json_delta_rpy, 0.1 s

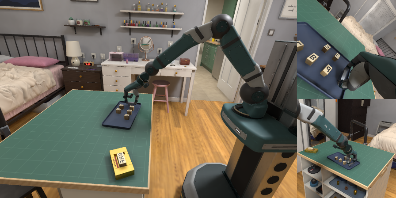R 646 -170 27, 0 -3 -100, 96 -27 0, 20, tips 15 22 124, 15 70 126, 6 44 74. Camera 593 644 428, -5 -91 -42, -100 4 4

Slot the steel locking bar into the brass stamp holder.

{"arm": {"grip": 0.06, "thumb": {"thumb_x": 0.0, "thumb_y": 4.3, "thumb_z": -0.9}, "index": {"index_x": -0.1, "index_y": -3.7, "index_z": -0.7}}}
